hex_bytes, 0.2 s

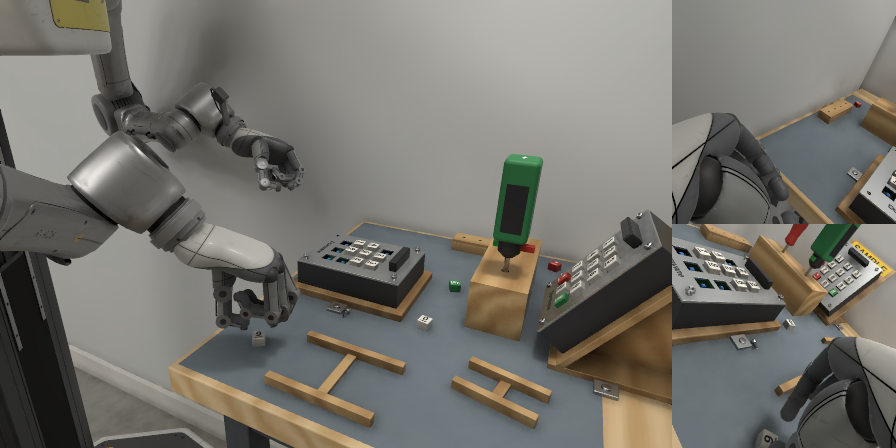R -95 322 475, 8 100 1, 100 -8 2, 9, tips 17 32 123, 18 69 124, 7 47 80, -11 43 71. L -96 250 818, 32 69 -65, -85 -9 -52, 3, tips 17 -36 122, 19 -65 124, 7 -47 81, -11 -44 71. Base. Camera 1230, 0 36 93, 100 -1 0

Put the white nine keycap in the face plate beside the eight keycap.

8017F28A38018017F2E98800800800800800800800800800800800800800800800800800800F72800800800800800800800800800800800800800800800
